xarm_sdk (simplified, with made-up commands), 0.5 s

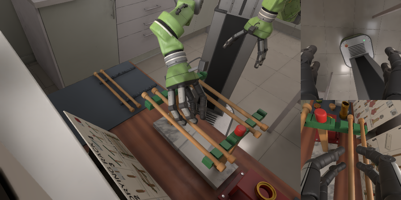R 745 46 233, 46 62 -63, 89 -35 30, 20, tips 18 -18 147, 18 17 147, -18 18 147, -18 -18 147. L 301 96 213, 6 -13 -99, -30 -95 10, 126, tips 18 74 147, 18 -74 147, -18 -74 147, -18 74 147. Base. Camera 1111 96 652, -62 -31 -72, -50 87 5
right.set_servo_cartesian([745.2, 45.8, 233.0, 154.6, -45.5, 87.2])
right.set_gripper_position(134)
right.move_thumb(18.3, -18.4, 146.8)
right.move_index(18.4, 17.5, 146.8)
right.move_middle(-18.4, 18.3, 146.6)
right.move_ring(-18.4, -18.1, 146.8)
left.set_servo_cartesian([300.8, 95.7, 213.5, 174.3, -5.7, -17.3])
left.set_gripper_position(850)
left.move_thumb(18.4, 74.0, 146.6)
left.move_index(18.4, -74.1, 146.5)
left.move_middle(-18.4, -74.1, 146.5)
left.move_ring(-18.4, 74.1, 146.5)
base.move(0.0, 0.0, 0.0)

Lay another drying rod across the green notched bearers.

right.set_servo_cartesian([738.6, 43.3, 250.6, 154.7, -45.6, 87.1])
right.set_gripper_position(144)
right.move_thumb(18.3, -19.1, 147.0)
right.move_index(18.4, 18.7, 147.1)
right.move_middle(-18.4, 19.2, 146.8)
right.move_ring(-18.4, -19.1, 147.0)
left.set_servo_cartesian([300.8, 95.7, 213.5, 174.3, -5.8, -17.3])
base.move(0.0, -0.1, 0.0)
